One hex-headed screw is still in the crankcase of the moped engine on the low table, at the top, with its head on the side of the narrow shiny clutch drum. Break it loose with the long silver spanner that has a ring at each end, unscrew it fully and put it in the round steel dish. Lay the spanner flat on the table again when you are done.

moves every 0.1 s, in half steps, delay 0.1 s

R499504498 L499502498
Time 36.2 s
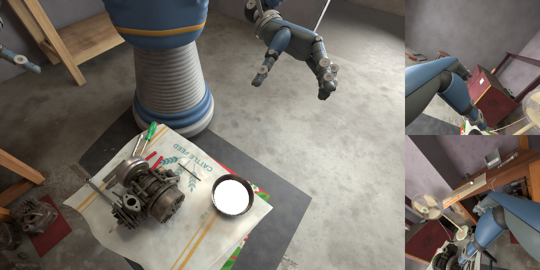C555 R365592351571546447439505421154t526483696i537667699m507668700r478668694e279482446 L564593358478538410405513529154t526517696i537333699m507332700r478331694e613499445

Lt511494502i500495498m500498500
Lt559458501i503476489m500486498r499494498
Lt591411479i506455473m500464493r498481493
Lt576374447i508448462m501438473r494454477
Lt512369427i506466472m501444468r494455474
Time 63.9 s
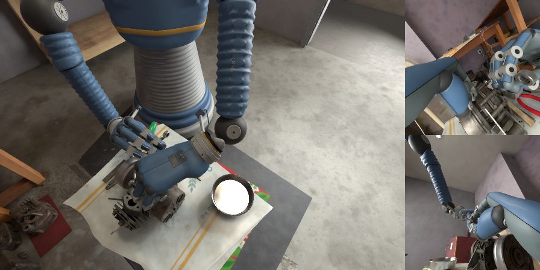C555 R466644336585515450493408461000t529578691i537597701m507586697r478592694e387570399 L463648299461590478577544545000t537430629i533432695m510430620r482435606e520530398

R501556517503498508500t500506497
R500552520
Rr500496498
hold
R499504498500500500500t500502499i499471491
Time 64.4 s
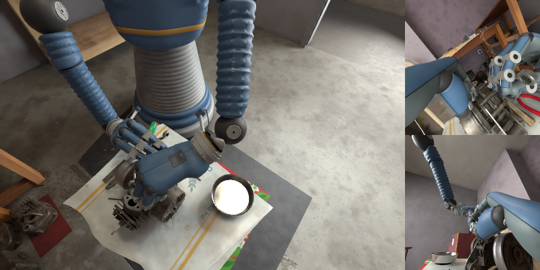C555 R467646335585519451498408460000t530582689i537602702m507587697r478592694e388569399 L463648299461590478577544545000t537430629i533432695m510430620r482435606e520530398

R498504497r501496499
hold
Rt500504498i499475492m500498499
Rt500504498i499476492m500498499r500499500
Rt500501499i499479494m500499500
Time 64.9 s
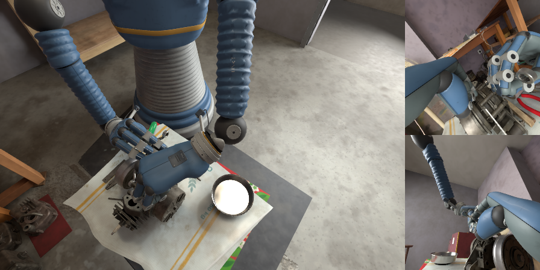C555 R467645334585521452499409460000t529581689i537596701m507585696r479588692e388567397 L463648299461590478577544545000t537430629i533432695m510430620r482435606e520530398

R498518507t499495501i500483495m500501500r499500500 L506550511
Rt498489504i500487497m500503502r500501501
Rt497484505i500491498m500505502r500502501
Rt497482506i499494499m500505502
Rt500497501i499487496m500501500r499500500
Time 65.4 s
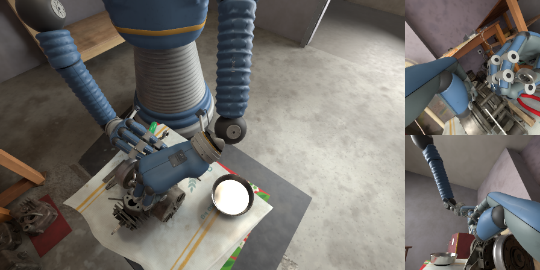C555 R467645333585520451499408460000t527570693i538597702m507588698r478588693e388567397 L463648299461590478577544545000t537430629i533432695m510430620r482435606e520530397

Rt502515495i498479493m500496498r500498499
Rt503524491i498474491m500493497r500497499
hold
Rt501507497i499481494m500498499
Rt500501500i500484495m501500500
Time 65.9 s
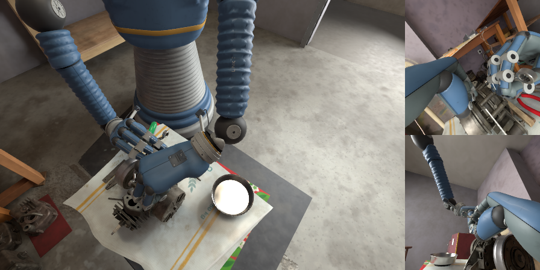C555 R467645333585520451499408460000t528576691i537594700m507586697r478586692e388567397 L463648299461590478577544545000t537430629i533432695m510430620r482435606e520530397

Rt499494502i500488497m500502501r500501501
Rt499488504i500491498m500503502r500502501
Rt498484505i500494499m500505502
Rt499493503i499490498m500502501
Rt501510497i499482495m500497499r500499500
Rt503524491i498475491m500493497r500497499
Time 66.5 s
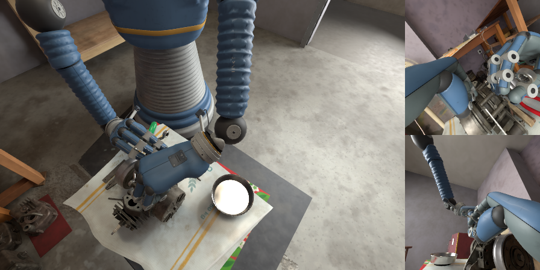C555 R467645334585520451499408460005t526563696i538599702m507590699r478588693e388567398 L463648299461590478577544545000t537430629i533432695m510430620r482435606e520530397

Rt503521492i498475491
Rt502511496r500498499
R496522508t501503499i500483495m500499500r500499500
R496528508500500500500t500496501i500487496m500501500r500501501
R499536511501498502500t499490503i500491498m500503501
R501544512502498503500t499485505i499494499m500504502
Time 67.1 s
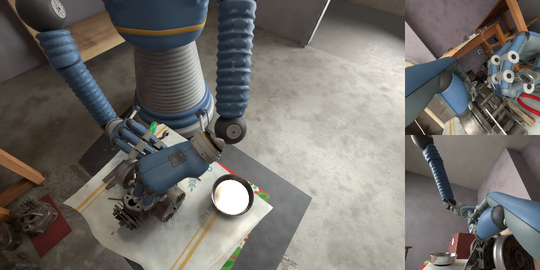C555 R467645333585520451499408460000t528575692i538594701m507586697r478585693e388567398 L463648299461590478577544545000t537430629i533432695m510430620r482435606e520530397

R503546513502498503500
R500542513t501505499i499481495m500498500r500498499
Rt502520492i499471491m500494497r501495498
Rt502523491i499468490m500494497
Rt502515494
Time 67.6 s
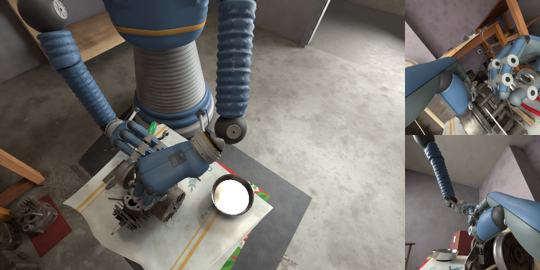C555 R468647333585523453502409459000t528572693i538602702m507587698r478588694e388568398 L463648299461590478577544545000t537430629i533432695m510430620r482435606e520530397

Rt500506498i498473492 L505552509
R496534518t499498501i498477493m500500499r500498499
Rt499492504i498481495m500502501r500499500
Rt498486505i499484496m500503501r499500500
Rt498482506i499487497m500505502r500501500
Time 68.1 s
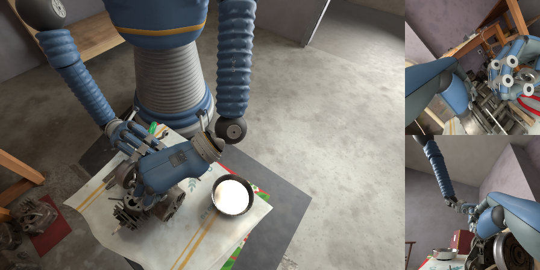C555 R468648333585524453503409458000t529580690i538599702m507585697r478587693e388567397 L463648299461590478577544545000t537430629i533432695m510430620r482435606e520530397

R496534518t499493503i499482496m500502501r500499500
R498540520499500498500t501510497i498474493m500497499r501497499
R499542518t503522491i498468490m501493497r501495498
R499544518t502518492
Rt501509496
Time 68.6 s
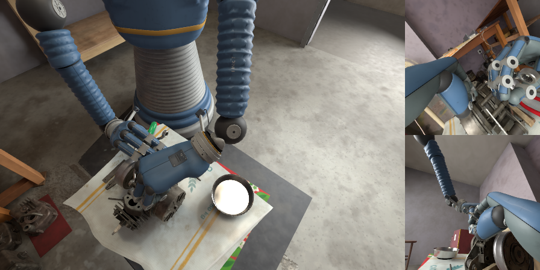C555 R468648333585525454503409458000t529578692i537601702m507586697r478589694e388567397 L463648299461590478577544545000t537430629i533433694m510430620r482435606e520530397

R496540521499502496500t499499501i499476493m500499500r500498499
Rt498493503i499479495m500502501r500499500
Rt498487505i500483496m500503501r499500500 L505550509i501507497
R496538521496502495500t497482506i500486497m500505502r500501500
Rt498484505i500486497
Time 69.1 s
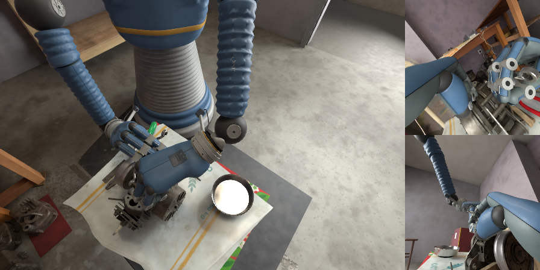C555 R469649333585527454505410456000t529576692i537602702m508586698r478589693e388566397 L463648299461590478577544546000t537430629i533433694m510430620r482435606e520530397

Rt500502499i499477495m500499500r501498499 L503550508i501507497
R496534518t502519493i498470492m500495498r500496499 Li500506497
Rt503524491i498466490m500494497 Li500505497
R496542521496502495500t502515494
R497548522498502497500t500504498i499473492m500498499r501497499 Li500504498
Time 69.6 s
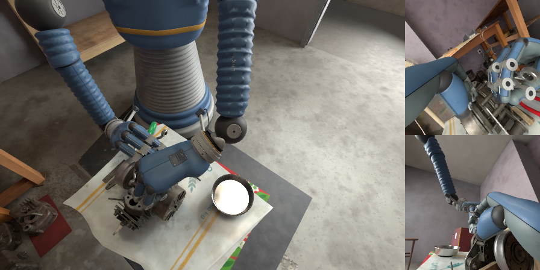C555 R469649333585527454505410456000t529580691i537600701m508586697r478589693e388566397 L463648299462590478577544546000t537431629i533433694m510430620r482435606e520529397

Rt499496502i499478494m500499500r500498499
R496546524t498490504i499481496m500502501r500499500
Rt498485505i500485496m500503501r500501500
Rt498482506i500487498m500505502 Li499503498
Rt499493502i499481496m500502501
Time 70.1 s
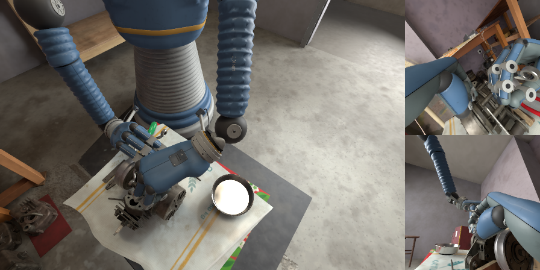C555 R469650333584529455507411455000t528572694i537603702m507587698r478590693e389565396 L463648299461590478577544546000t537430629i534434694m510430620r482435606e520529397

Rt501511496i499472493m500497499
Rt503524491i498464490m500493497r500496499
R496542524t502520492
R497548525495502494500t501510496 Li500504498
R497554525t499500499i500473492m500499499r501498499
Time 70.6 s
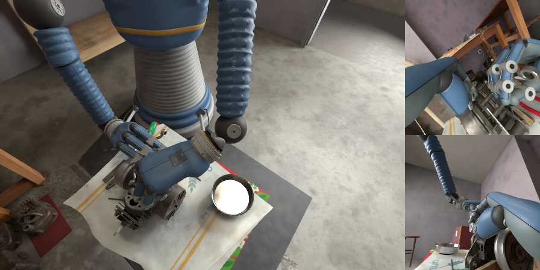C555 R469650333584529455507411455000t530582690i537601702m507585697r478589693e389565396 L463648299461590478577544546000t537430629i534433694m510430620r482435606e520529397

R497554525495500494500t499494502i500477494m500501500 Li500505498
Rt498489504i500481495m500503501r500499500
R495550527t498484506i499484497m500505502r500501501
Rt498484506i499485497r500501501
R496546524495504491500t500501500i498476495m500499500r500498499
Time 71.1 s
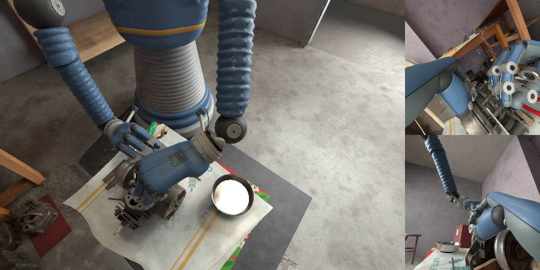C555 R469651333585531456509411455000t528572694i538604702m507588698r478591694e389565396 L463648299461590478577544546000t537430629i534434694m510430620r482435606e520530397

R496546524t502517493i498468491m500495498r500495498
Rt502522491i498465490m500494497 Li500504498
Rt501514494
Rt500504498i499471492
Rt499496502i499475494m501500500r500498499
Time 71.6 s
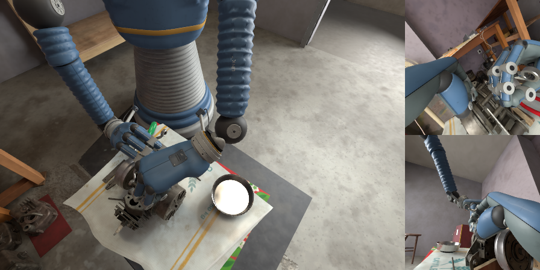C555 R469651333584531456509412454000t530583689i537601701m507585696r478590693e389565396 L463648299461590479577544545000t537430629i534434694m510430620r482435606e520530397

R495554527t498490504i499479495m500502501r500499500 Li500503498
R497558528494502492500t498485506i499482497m500504502r501500500
R497560528t497481506i500484497m500505502r500501500
Rt499491503i499480496m500503501r500499500
Rt501508497i499470493m500498499r500497499 Li500504498
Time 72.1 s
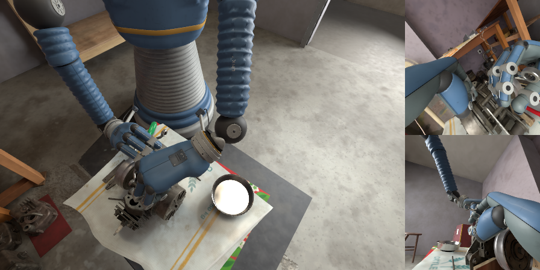C555 R469652334584532456510411455008t527565696i538610703m507589698r478594694e389565396 L463648299461590478577544546000t537430629i534434694m510430620r482435606e520530397

Rt503523491i498462490m500494497r500495498
Rm500494498 Li500505498
hold
Rt499500500i498469492m500499500 Li500506498
Rt498492504i499473494m500501501r500499500
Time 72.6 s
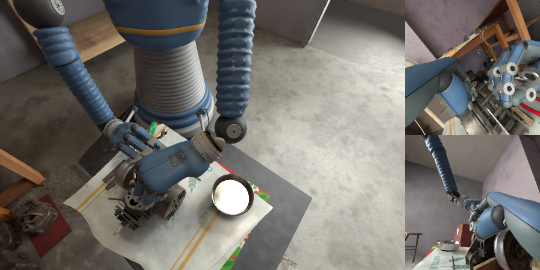C555 R469652333584532457510412454000t530585688i538604702m507584697r478592693e389565396 L463648299461590478577544545000t537430629i534434694m510430620r482435606e520530397

Rt498487506i499476495m500503501 Li500505497
Rt497482507i499479496m500505502r501500500
Rt497482506i499481497m500505502 Li500504498
Rt499495501i499476495m500501500r500499500 L505550506
Rt502512495i498467492m500497498r500497499
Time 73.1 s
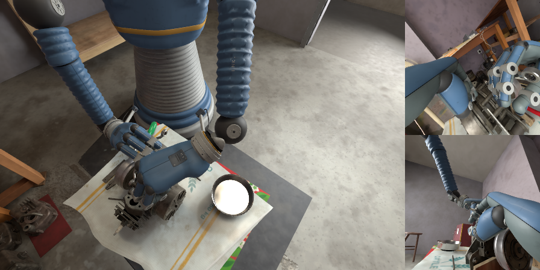C555 R469652334584532457510412454010t527564696i538611703m507589699r478594694e389565396 L463648299462590479577544545000t537430629i534434694m510430620r482435606e519530397

Rt503524491i498461490m500494497r500496498
Rt502518493 Li500503498
Rt501509496r500497499
Rt500501499i497467491r500499500 Li499503499
Rt499494503i498471493m501500500
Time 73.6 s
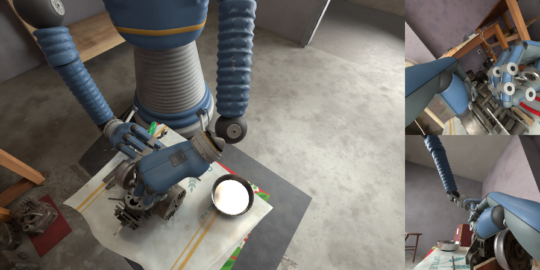C555 R469652333584532457510412454000t530585688i539605702m507585696r478592692e389565396 L463648299461590479577544545000t537430629i534433694m510430620r482435606e520530397

Rt498488505i498475494m500502501r500500501
Rt497483507i499479496m500504502r500501500 Li499503498
Rt497480507i499482497m500506503r500501500 L501548504i499502498
Rt499492503i499477496m500502501r500499500 Li499501499
Rt501510496i498467493m500497499r500498499
